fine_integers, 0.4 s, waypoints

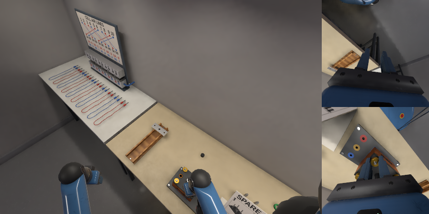R 269 -178 929, 0 0 -100, -9 100 0, 22. L 361 274 1001, 18 -3 -98, 11 99 -1, 34. Base. Camera 109 -9 1765, 67 -7 -74, -11 -99 0
26917,-17762,92855,1338,-31363,-54,2233,36053,27361,100103,1665,29557,-265,3428,0,0,0

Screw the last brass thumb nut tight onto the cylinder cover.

26764,-17776,92830,-4374,-31098,-36,1290,36048,27362,100109,1664,29556,-265,3428,-15,-7,-1
